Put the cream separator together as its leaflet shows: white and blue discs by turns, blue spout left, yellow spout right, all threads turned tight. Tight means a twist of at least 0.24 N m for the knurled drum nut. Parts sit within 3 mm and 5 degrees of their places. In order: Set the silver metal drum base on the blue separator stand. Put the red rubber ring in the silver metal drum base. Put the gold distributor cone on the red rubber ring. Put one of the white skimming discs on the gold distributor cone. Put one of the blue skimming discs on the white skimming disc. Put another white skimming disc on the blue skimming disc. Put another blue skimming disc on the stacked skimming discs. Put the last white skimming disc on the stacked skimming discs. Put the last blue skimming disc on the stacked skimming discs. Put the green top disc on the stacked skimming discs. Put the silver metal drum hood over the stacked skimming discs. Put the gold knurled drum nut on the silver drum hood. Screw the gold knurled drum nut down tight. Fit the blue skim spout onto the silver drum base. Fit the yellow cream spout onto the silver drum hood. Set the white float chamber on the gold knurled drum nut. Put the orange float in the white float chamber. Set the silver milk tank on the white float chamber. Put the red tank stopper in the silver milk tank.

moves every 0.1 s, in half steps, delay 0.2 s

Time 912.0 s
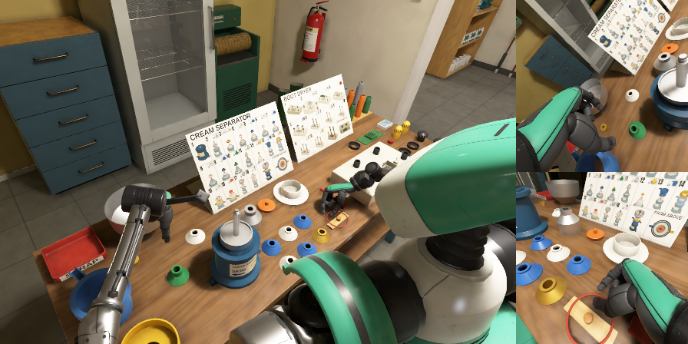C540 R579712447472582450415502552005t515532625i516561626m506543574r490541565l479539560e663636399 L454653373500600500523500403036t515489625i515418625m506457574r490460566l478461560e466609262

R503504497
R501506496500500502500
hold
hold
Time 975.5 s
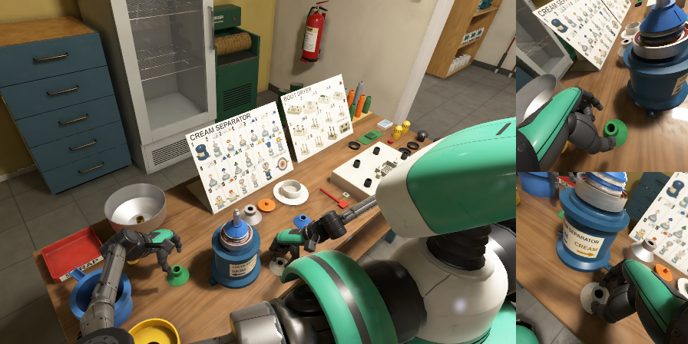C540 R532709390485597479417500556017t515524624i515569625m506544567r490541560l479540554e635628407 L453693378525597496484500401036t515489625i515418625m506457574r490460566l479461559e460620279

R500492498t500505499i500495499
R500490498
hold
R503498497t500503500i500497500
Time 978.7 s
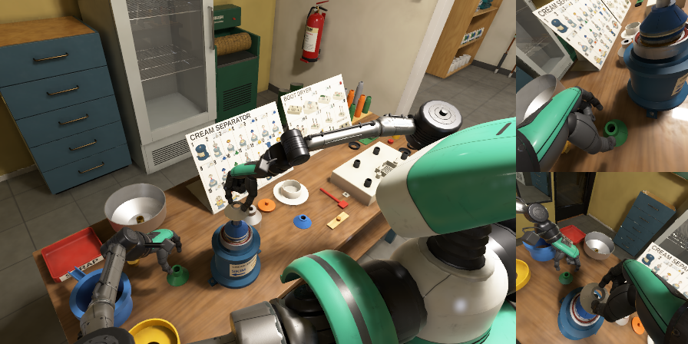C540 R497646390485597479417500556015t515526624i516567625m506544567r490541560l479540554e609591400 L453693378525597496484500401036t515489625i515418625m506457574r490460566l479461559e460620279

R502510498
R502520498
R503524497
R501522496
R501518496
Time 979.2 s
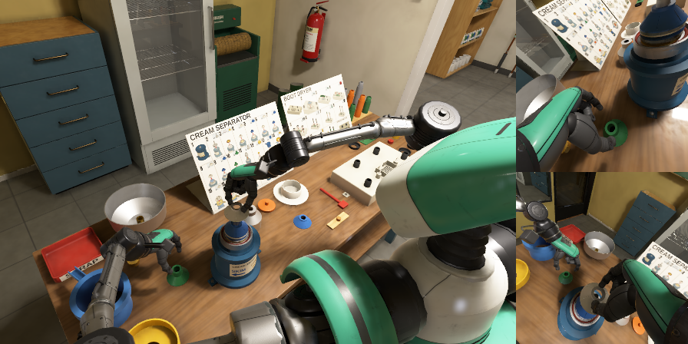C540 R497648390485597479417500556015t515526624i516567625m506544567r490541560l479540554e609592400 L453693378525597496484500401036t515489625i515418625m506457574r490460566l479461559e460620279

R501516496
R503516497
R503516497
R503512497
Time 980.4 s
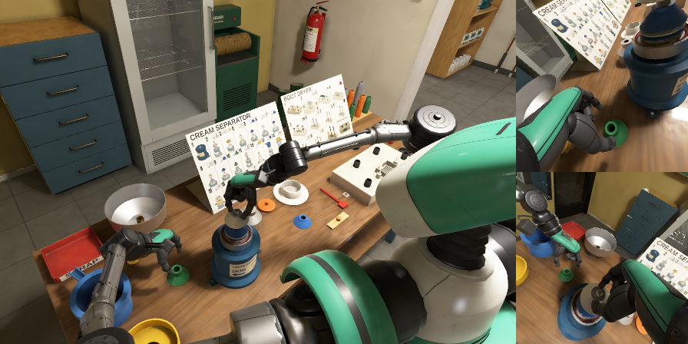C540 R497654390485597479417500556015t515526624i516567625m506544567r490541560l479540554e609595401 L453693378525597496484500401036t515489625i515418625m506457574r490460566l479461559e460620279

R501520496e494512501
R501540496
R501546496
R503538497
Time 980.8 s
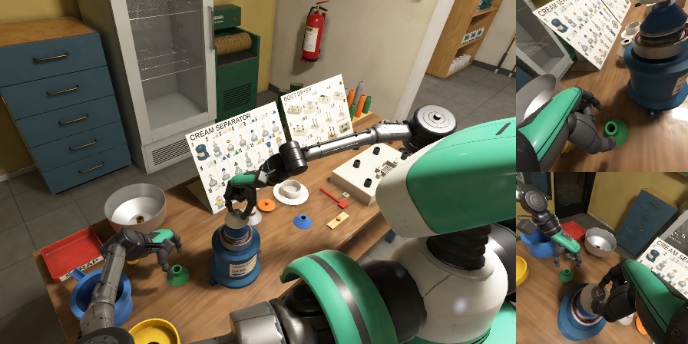C540 R497655390485597479417500556015t515526624i516567625m506544567r490541560l479540554e609595401 L453693378525597496484500401036t515489625i515418625m506457574r490460566l479461559e460620279

R503522497
hold
hold
hold
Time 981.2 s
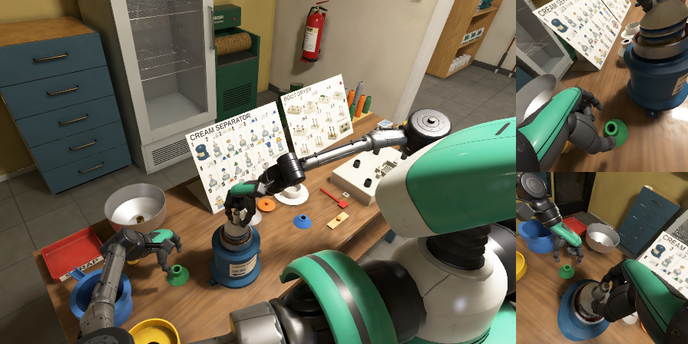C540 R497662390485597479417500556015t515526624i516567625m506544567r490541560l479540554e608598401 L453693378525597496484500401036t515489625i515418625m506457574r490460566l479461559e460620279

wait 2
R501500496t500502500i500498500
R501498496t499500500i500499500
R501496496t500499500i500501500
R503492497t500498500i500502500
R503478497t501498500i500503500
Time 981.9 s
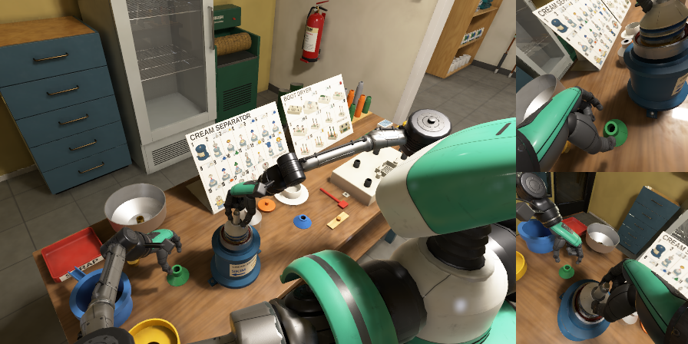C540 R497662390485597479417500556016t515525624i516568625m506544567r490541560l479540554e608598401 L453693378525597496484500401036t515489625i515418625m506457574r490460566l479461559e460620279

R503462497t500497500i500503500
R500444498t500492500i500508500m500499503r500500502l500500502
R504434499t500489500i500511500m500499505r500498503e503484497
R513426507m500500505r500498503e513478499
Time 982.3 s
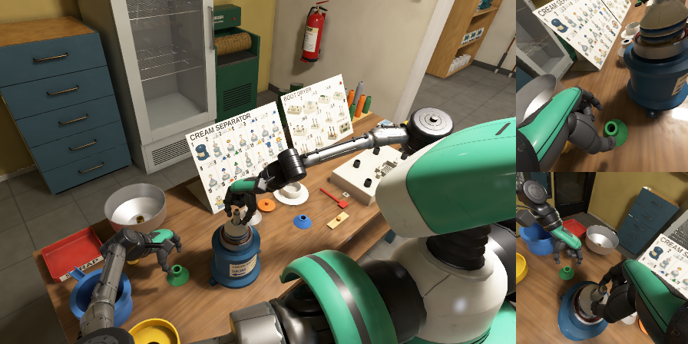C540 R497658390485597479417500556020t515523624i516571625m506544567r490541560l479540554e608596401 L453693378526597496484500401036t515489625i515418625m506457574r490460566l479461559e460620279

R529428519i499505500r500499503l500500502e528484504
R551464538t500498500m500500502e548500515
R570504554l500500502
R580538563t500499500r500501502
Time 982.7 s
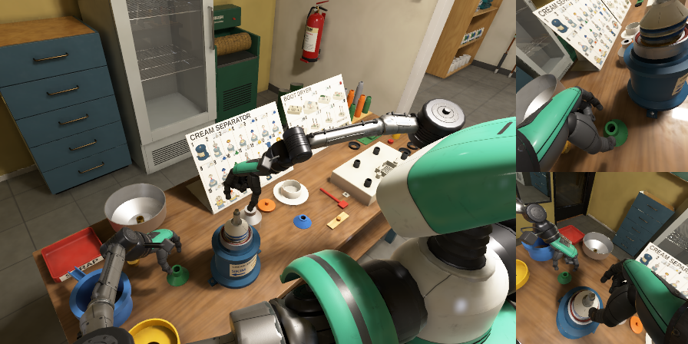C540 R499644392485597479417500556035t515512624i515581625m506544573r490539563l478540557e612590401 L453693378526597496484500401036t515489625i515418625m506457574r490460566l479461559e460620279

R578548562l500499501
R575556558
R574560555e561540513
R572562555
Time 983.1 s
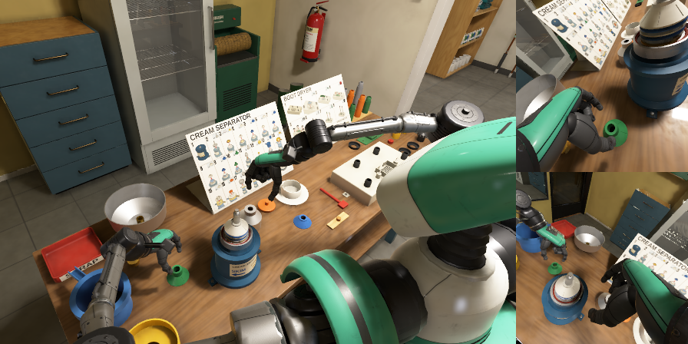C540 R513647404485597479417499556036t515511624i515582625m506543574r490540566l478540559e627594405 L453693378526597496484500401036t515489625i515418625m506457574r490460566l479461559e460620279

R572562555
R570566552
R568568552
R566572552e535542500
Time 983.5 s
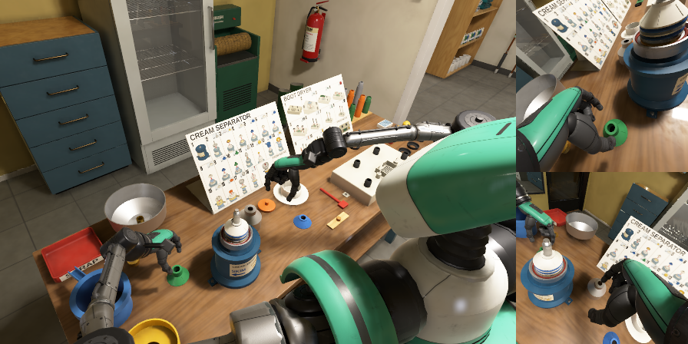C540 R528659415485597479417500556036t515511624i515582625m506543574r490540566l478539559e641601407 L453693378525597496484500401036t515489625i515418625m506457574r490460566l479461559e460620279

R565574549e533540497
R563574547e525542497
R562578544e521546497
R556582541e511546498
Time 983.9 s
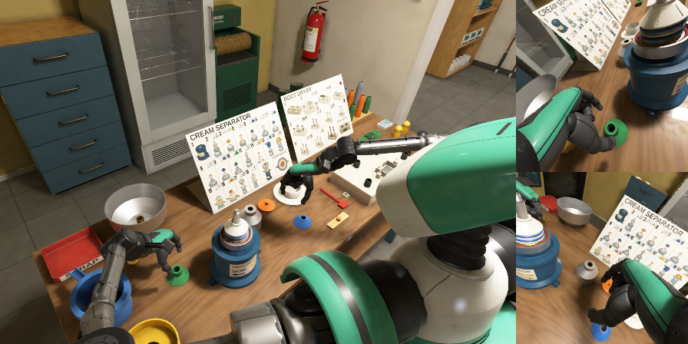C540 R541673426485597479417500556036t515511624i515582625m506543574r490540566l478539559e652608406 L453693378525597496484500401036t515489625i515418625m506457574r490460566l479461559e460620279

R548584535e502546498
R534578524
R520566513
R510542502
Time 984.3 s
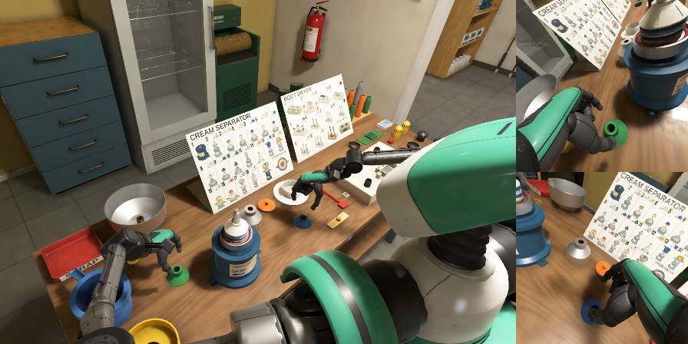C540 R552689435486597478417500556036t515511624i515582625m506543574r490540566l478539559e657616405 L453693378525597496484500401036t515489625i515418625m506457574r490460566l479461559e460620279

hold
hold
R501500494
hold
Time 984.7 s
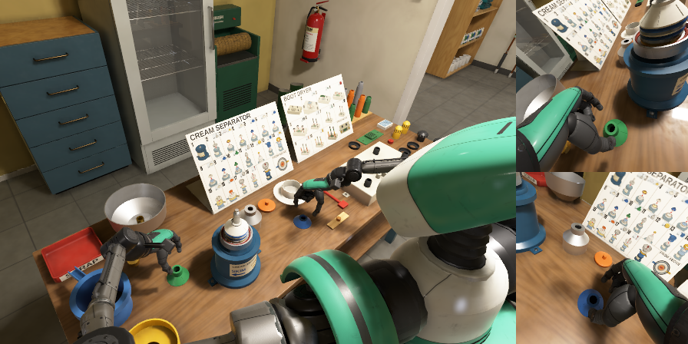C540 R555698438485597478417500556036t515511624i515582625m506543574r490540566l478539559e657620404 L453693378526597496484500401036t515489625i515418625m506457574r490460566l479461559e460620279

R501514494t500506500i500494500
R501536494t500511500i500489500
R501552494t500512500i500488500
R501552496t500510500i500488500
R501542494t500508500i500494500
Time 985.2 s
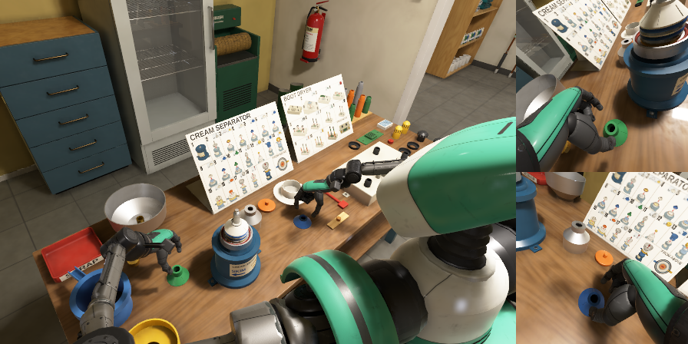C540 R555701437486597478417500556029t515516624i515576626m506543574r490540566l478539559e657621404 L453693378525597496484500401036t515489625i515418625m506457574r490460566l479461559e460620279

R501528494t500503500i500496500
R501516494t500500499i501496499
Rt500504499i501492498m500500498r500500498l501500499e481510504
Rm500500497r500500497l501501497
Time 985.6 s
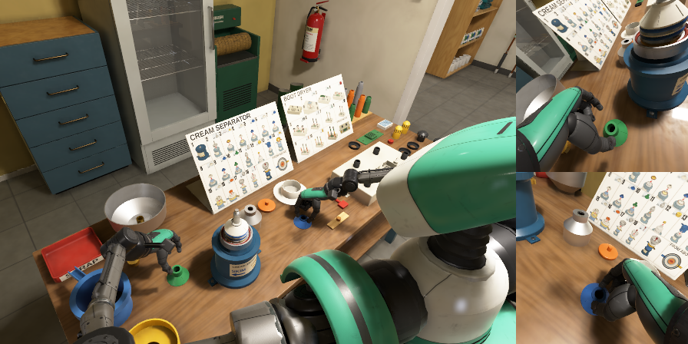C540 R555709437485597478417500556016t515525625i515567626m506543574r490540566l478539559e655626404 L453693378525597496484500401036t515489625i515418625m506457574r490460566l479461559e460620279

R504510493m500500497
R506508493m500500497r500500497l500500498
R506506493i501494499m500500497r500500497l500500498
R504504493
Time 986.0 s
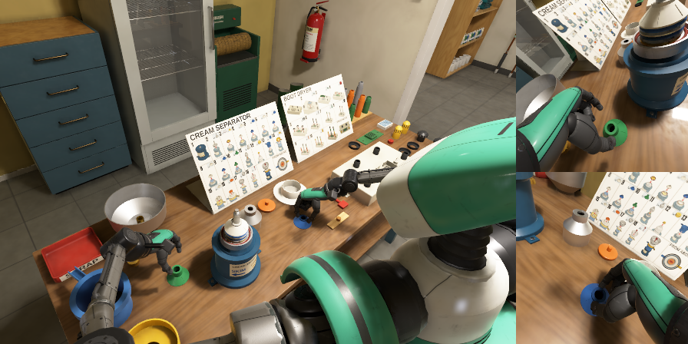C540 R555709438485597479417499556016t516524624i515566625m507544571r490540564l479540557e654625405 L453693378526597496484500401036t515489625i515418625m506457574r490460566l479461559e460620279

R504502493m500500497r500501498l500501498
R504500493
R503498495
Rr500501499
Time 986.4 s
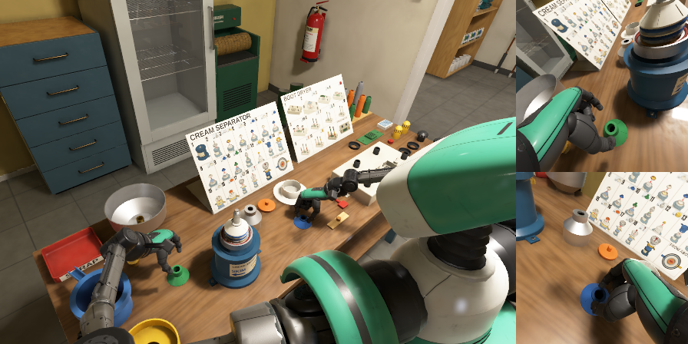C540 R555709437485597479417500556016t516524624i515566626m507544568r490541561l478540554e654625405 L453693378525597496484500401036t515489625i515418625m506457574r490460566l479461559e460620279

R501494496
R501492496t500506499
R501488496t500507499i500494499
R501490494
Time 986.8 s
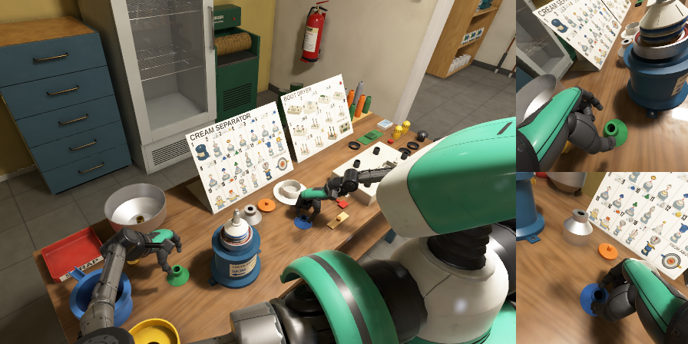C540 R555709437486597478417500556015t515524624i515565625m507544566r490542559l478541554e655625405 L453693378525597496484500401036t515489625i515418625m506457574r490460566l479461559e460620279

hold
hold
hold
hold
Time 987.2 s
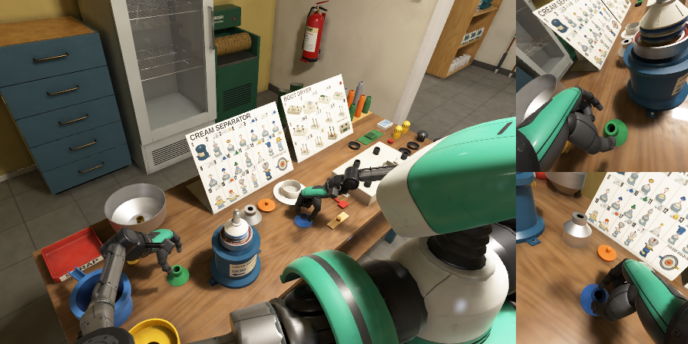C540 R555707437485597479417500556014t515525624i515565626m507544566r490542559l478541554e655624405 L453693378525597496484500401036t515489625i515418625m506457574r490460566l479461559e460620279

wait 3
R497478493
R496454491
R487430487e490472506
R479422477
R466414468
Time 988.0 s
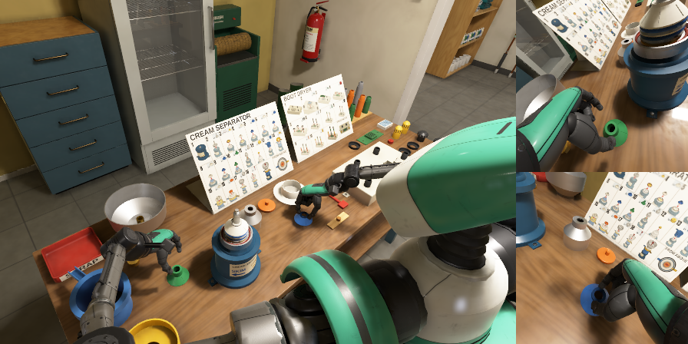C540 R555702437485597479417500556014t515525624i515565626m507544566r490542559l478541554e656622405 L453693378526597496484500401036t515489625i515418625m506457574r490460566l479461559e460620279

R458412460
R451416454e463466510
R446418449e455464510
R442422446e449466509
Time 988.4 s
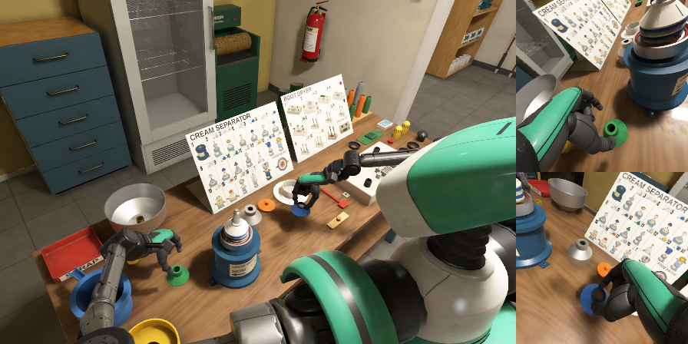C540 R548686432485597479417500556014t515525624i515565626m507544566r490542559l478541554e655614405 L453693378526597496484500401036t515489625i515418625m506457574r490460566l479461559e460620279

R440424446e445470508
R438428445e439472507
R439432443e438472505
R435432443
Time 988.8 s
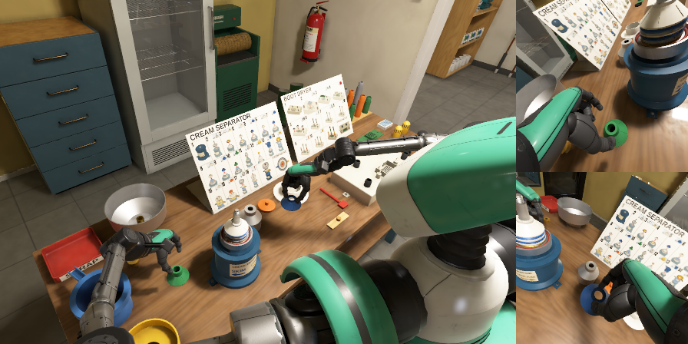C540 R537669423485597479417500556014t515525624i515565626m507544566r490542559l478541554e648605406 L453693378525597496484500401036t515489625i515418625m506457574r490460566l479461559e460620279

R433436440
R431438440
R432442438e422474491
R428446437
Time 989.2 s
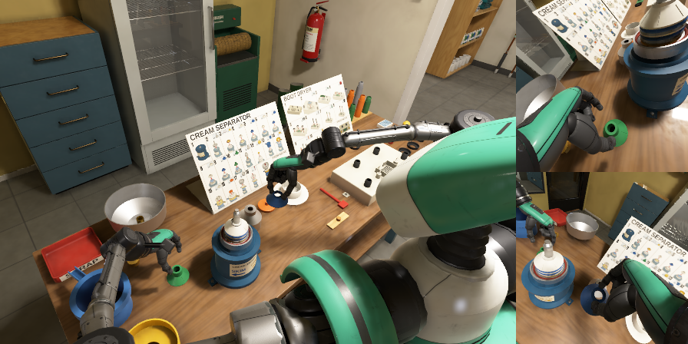C540 R523656412485597479417500556014t515525624i515565626m507544566r490542559l478541554e637598406 L453693378525597496484500401036t515489625i515418625m506457574r490460566l479461559e460620279

R426450434
R425462434
R430478437e417492475
R447508451
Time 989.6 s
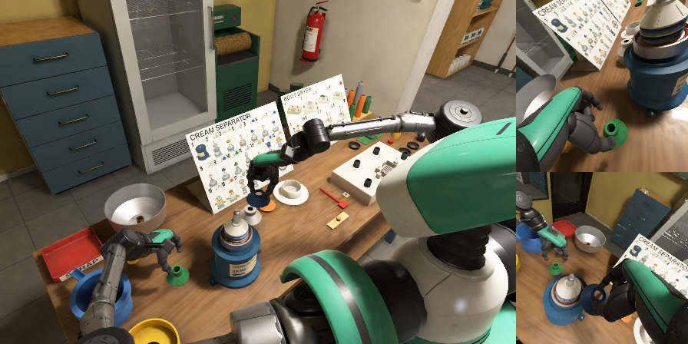C540 R509644400486597479417500556014t515525624i515565626m507544566r490542559l478541554e622592404 L453693378525597496484500401036t515489625i515418625m506457574r490460566l479461559e460620279

R468532468
R487534485
hold
hold
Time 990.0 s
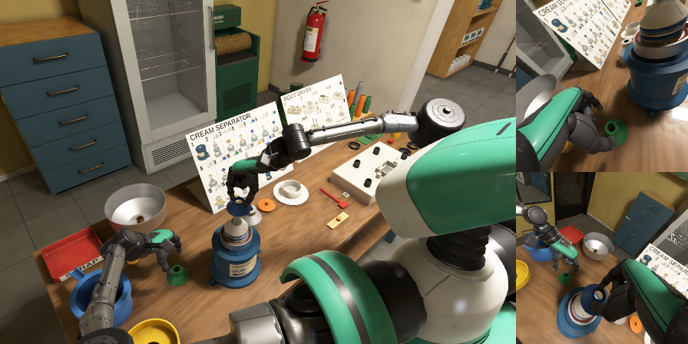C540 R497644390486597479417500556014t515525624i515565626m507544566r490542559l478541554e610590400 L453693378525597496484500401036t515489625i515418625m506457574r490460566l479461559e460620279

hold
hold
R503510497
R502520498
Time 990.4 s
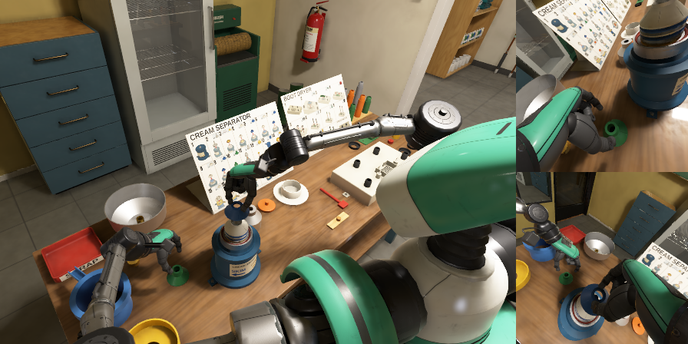C540 R496646390485597479417500556014t515525624i515565626m507544566r490542559l478541554e609591400 L453693378525597496484500401036t515489625i515418625m506457574r490460566l479461559e460620279

R502528498
R503530497
R501528494
R501522496
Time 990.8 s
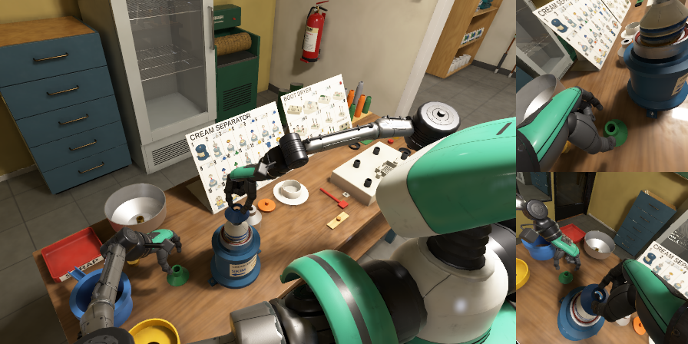C540 R497649390485597479417500556014t515525624i515565626m507544566r490542559l478541554e609592400 L453693378525597496484500401036t515489625i515418625m506457574r490460566l479461559e460620279

hold
hold
R503502497
hold
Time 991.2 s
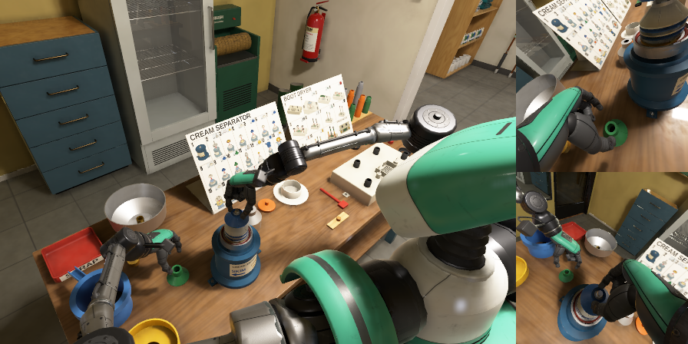C540 R496653390485597479417500556014t515525624i515565626m507544566r490542559l478541554e608594401 L453693378526597496484500401036t515489625i515418625m506457574r490460566l479461559e460620279

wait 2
R503518497
R503532497
R503538497
R501530496e491522502
R501518496e494514501
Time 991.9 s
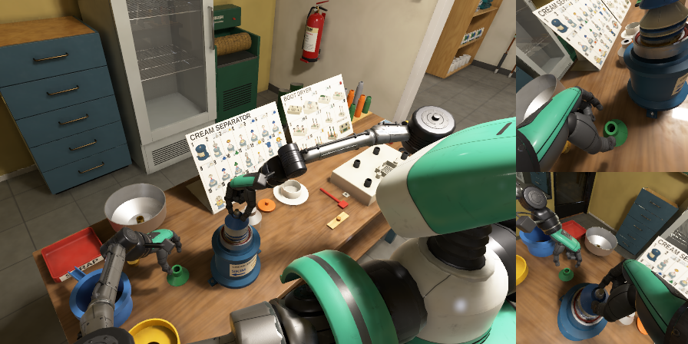C540 R497657390485597479417500556014t515525624i515565626m507544566r490542559l478541554e608596401 L453693378525597496484500401036t515489625i515418625m506457574r490460566l479461559e460620279

R503508497e496512501
R503502497e500510502
hold
hold
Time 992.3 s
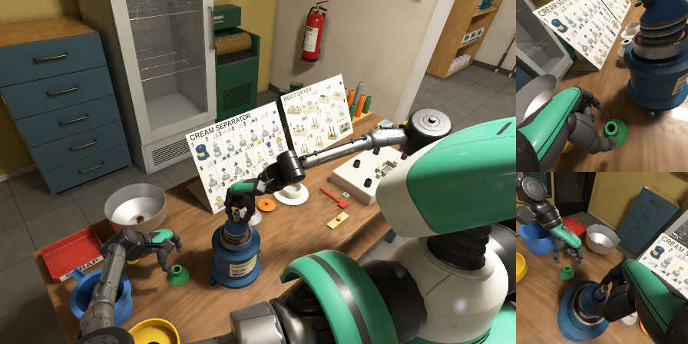C540 R496660390485597479417500556014t515525624i515565626m507544566r490542559l478541554e608597401 L453693378525597496484500401036t515489625i515418625m506457574r490460566l479461559e460620279

R503500497t501503499i501497499 L501524496t500495500i500506500
R503498497t500501500i500500501 L501548496t500490500i500511500
R500496498t500499500i500501500 L503560497t500489500i500512500
R500492498t500498500i500501500 L500550498t500489500i500512500
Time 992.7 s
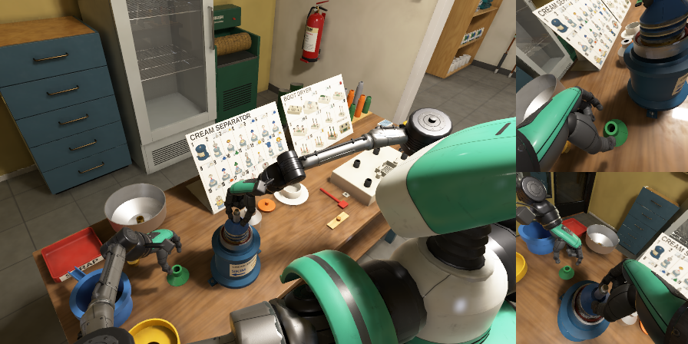C540 R497660390485597479417500556015t515525624i515566626m507544566r490542559l478541554e608597401 L453694378525597496484500401035t515488625i515419625m506457574r490460566l479461559e460620279

R501478496t500497500i500502499 L501538496t500491500i500505500
R503462497t500497500i500503500 L501522496t500496500i500505500
R503446497t500492500i500509500m500500502r500500502l500500502 L503510497t500499499
R504434499t500488500i500513500r500499504e503484497 Lt500496498i501508498m500500498r500500498l500500499
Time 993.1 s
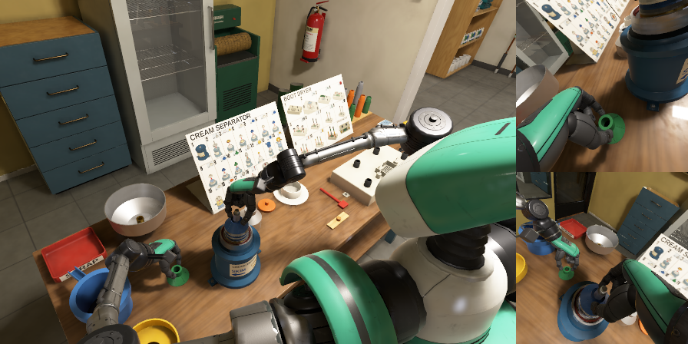C540 R496658390485597479417500556018t515523624i515567626m507544566r490542559l478541554e608596401 L453705378526597496484500401015t515475625i515432626m506457574r490460566l479461559e460624282

R510422508500500498500t500486500i500515499m500500506r500499504e509480498 Lt501497499i501505499m500500497r500500497l500500497
R520418523505500497500t500492500m500500506r500498503l500500502e515476497 Lt501495499i501505499m500500497
R539434548507502495500r500499503 Lm500500497r500500497
R553458567508502493500i500501500l500500502 Lt500494499i500504499m500500497r500499498l500499498
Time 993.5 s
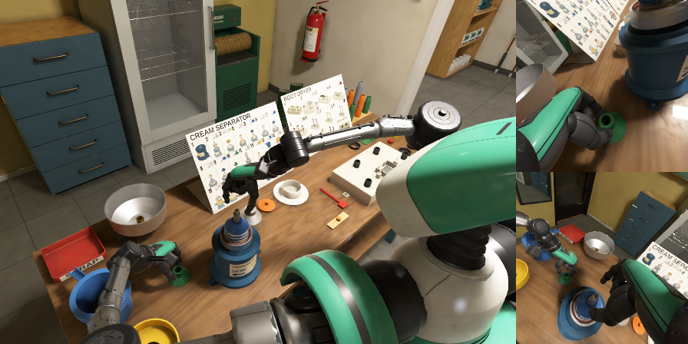C540 R497645391485597479417500556036t515511625i515581626m507543569r490541563l478541556e610591400 L453706378526597496484500401014t515475624i515435625m507456572r490460564l479461558e460625282

R562478581508502493500 L500496498
R565490584510502494500l501498502 L500486498
R565502584510502494500e546516514 L500466498
R566508582510502494500l500499501e544516512 L503444497
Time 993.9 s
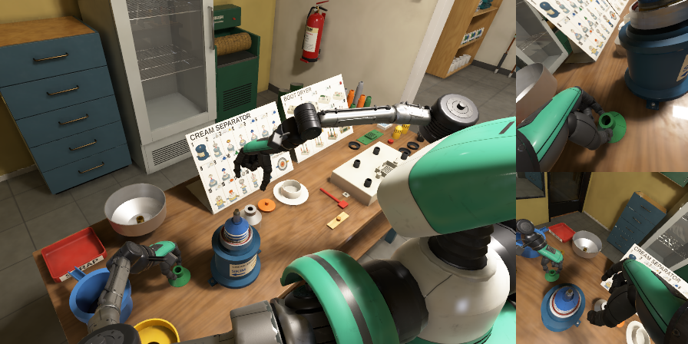C540 R506635403489598484418500557042t515508625i515586625m507543574r490540566l478541558e619588401 L453706378526597496484500401013t515474624i515435625m507456569r490459561l478460555e460624282

R564514582508502493500l500500501e534522512 L510422500500498500500
R564518582508502493500e535522510 L518406502i501506499m500500499r500500499
R564528580510502494500 L528398504500498500500t501494499r500499498l500500499
R562532579510502494500 L535392508500496500500t501493499i501508498m500499498l500499498
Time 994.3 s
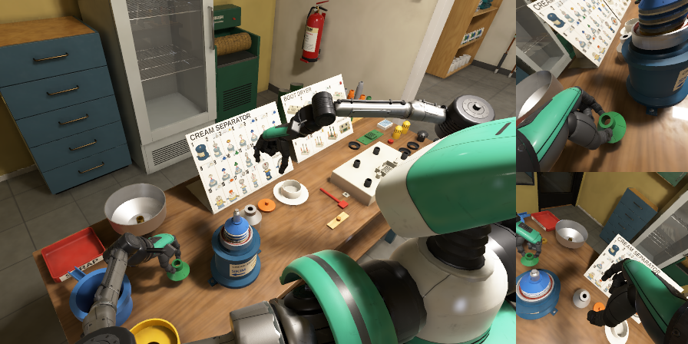C540 R519636421492599490419500558042t515508625i515586625m507543574r490540566l478539559e630589404 L454695378525597496484500401013t515474624i515435625m507456568r490459561l478460555e460620279

R558544572510502494500 L545392510t501492499m500499498r500499498
R551552567510502494500 L551394511500498498500t500491498i501509497m500500497r499499498l500499498
R539556548508500493500 L555396512500498498500i501508498m500500497r499499498
R526556530505500495500 L557398513500496498500r500499498l500499498
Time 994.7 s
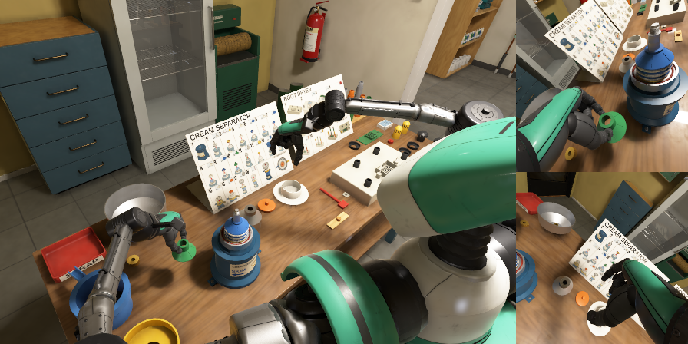C540 R532642437497600496419500559042t515508625i515586625m507543574r490540566l479539560e638593405 L461674380525597496487500401013t515474624i515435625m507456566r490458559l478459553e461614274

R512538511e487516505 L563400512t501491498
Re485508503 L567404513500498500500
R501500496502500500500 L573410514500498500500
L578414517
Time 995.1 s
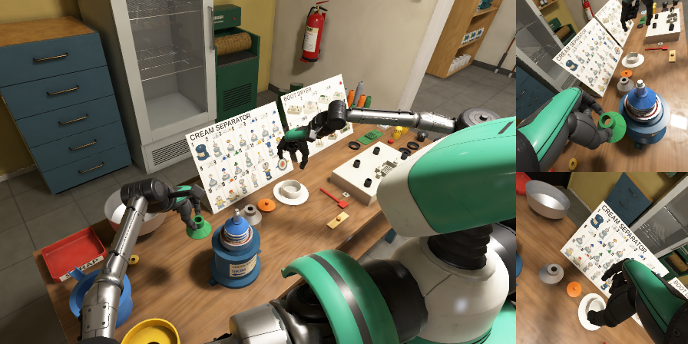C540 R538653445500600499420501559042t515508625i515586625m507543574r490540566l479539560e641597406 L472654383525597497489500401013t515473624i515435625m507456564r490457557l478458551e461613274

L586440519500498498500
L586468519500496498500
L563516512
R501500496 L532548503
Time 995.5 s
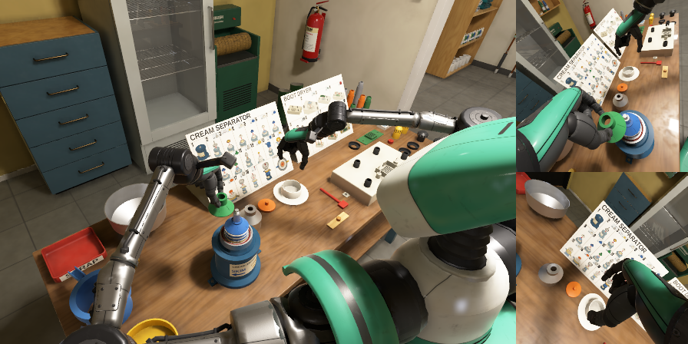C540 R538653445500600500420500559042t515508625i515586625m507543574r490540566l479539560e641597406 L487637387525597497491500400013t515473624i515435625m507456564r490457556l478458551e459615281

L509546498
L501520496
hold
hold
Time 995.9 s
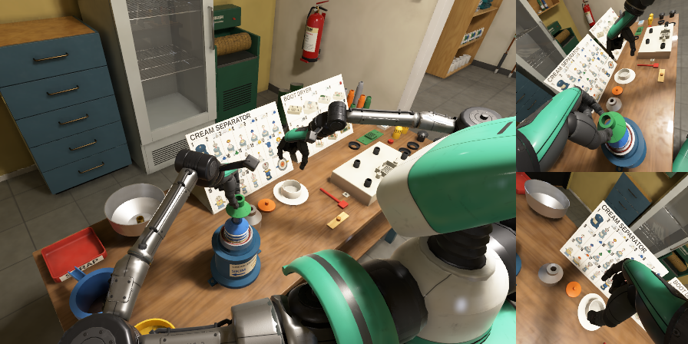C540 R538653445500600500420500559042t515508625i515586625m507543574r490540566l479539560e641597406 L496642389526597498492500400013t515473624i515435625m507456564r490457556l478458551e459616284

hold
hold
L497510495
L493520494
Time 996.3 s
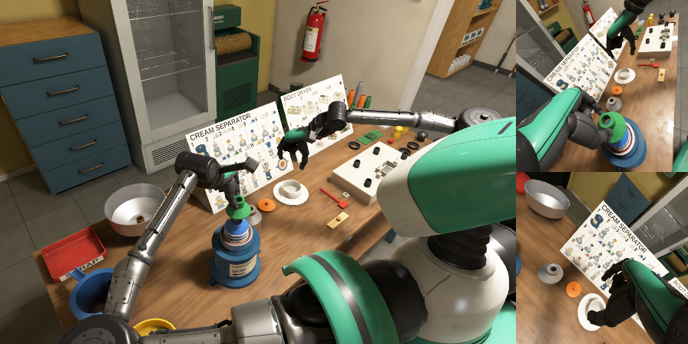C540 R538653445500600500420500559042t515508625i515586625m507543574r490540566l479539560e641597406 L496643389526597498492500400013t515473624i515435625m507456564r490457556l478458551e459616283

L495526495
L497526495
L501522496
L501520496
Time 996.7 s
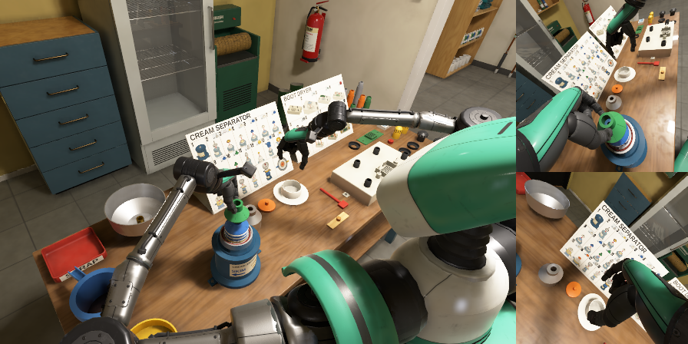C540 R537653445500600500420500559042t515508625i515586625m507543574r490540566l479539560e641597406 L495647389526597498492500400013t515473624i515435625m507456564r490457556l478458551e459616282

L501520496
L501518496
L501512496
hold
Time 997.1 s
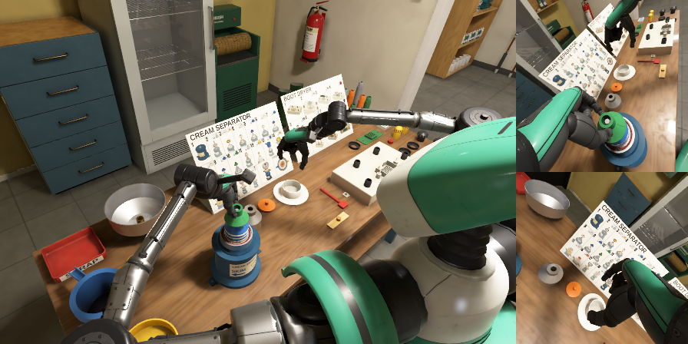C540 R538653445500600500420500559042t515508625i515586625m507543574r490540566l479539560e641597406 L495651388526597498492500400013t515473624i515435625m507456564r490457556l478458551e459616281

hold
hold
hold
L500512498
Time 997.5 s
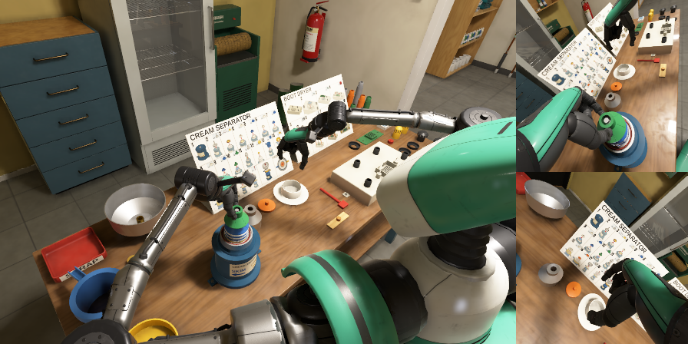C540 R538653445500600500420500559042t515508625i515586625m507543574r490540566l479539560e641597406 L495652388526597498492500400013t515473624i515435625m507456564r490457556l478458551e459617281

L500524498
L501530496
L501526496
L501516496
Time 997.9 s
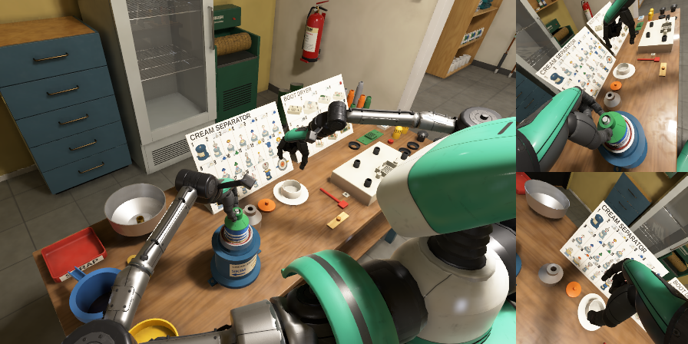C540 R538653445500600500420500559042t515508625i515586625m507543574r490540566l479539560e641597406 L495654389526597498492500400013t515473624i515435625m507456564r490457556l478458551e459617281

hold
hold
Ri500501500m499500501
Rt500495500i502506501m499501512
Rt500488500i505510501m498511532
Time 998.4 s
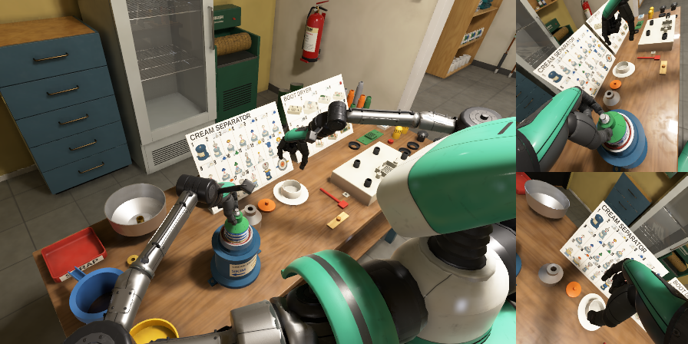C540 R538653445500600500420500559042t515508625i515586625m507543574r490540566l479539560e641597406 L495657389526597498492500400013t515473624i515435625m507456564r490457556l478458551e459617281

Rt500483499i506516499m499539546
Rt500485498i506511499m501559536
Ri504509498m502544517
Rm502525502
